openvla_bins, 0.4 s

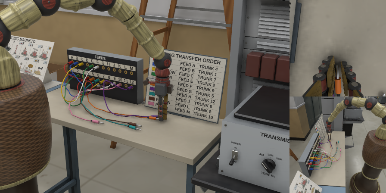R 82 95 1894, 0 93 37, -30 35 -89, 12. Base. Camera 803, -1 -93 -36

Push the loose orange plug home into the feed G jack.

128 128 128 128 128 128 0 128 128 128
